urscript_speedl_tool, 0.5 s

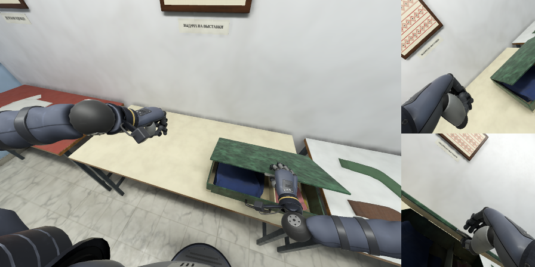R 314 536 292, 16 72 67, 17 -69 70, 19, tips 15 30 125, 21 64 125, 4 64 125, -12 64 122, -27 66 109. L -130 333 339, 13 97 22, -49 26 -83, 0, tips 21 -44 81, 17 -47 124, 6 -43 74, -10 -40 66, -22 -39 59. Base. Head 10 45. Camera 811, 0 71 71, 100 0 0

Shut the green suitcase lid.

speedl(in_tool([0.002, -0.100, 0.039, -0.08, 0.00, 0.00]), a=5) # right
rq_move(211) # right
set_thumb([0.000, 0.000, 0.000]) # right
set_index([0.000, 0.000, 0.000]) # right
set_middle([0.000, 0.000, 0.000]) # right
set_ring([0.000, 0.000, 0.000]) # right
set_little([0.000, 0.000, 0.000]) # right
speedl(in_tool([0.000, 0.000, 0.000, 0.00, 0.00, 0.00]), a=5) # left
rq_move(255) # left
set_thumb([0.000, 0.000, 0.000]) # left
set_index([0.000, 0.000, 0.000]) # left
set_middle([0.000, 0.000, 0.000]) # left
set_ring([0.000, 0.000, 0.000]) # left
set_little([0.000, 0.000, 0.000]) # left
set_base([0.000, 0.000, 0.000])
set_head([0.00, 0.00])
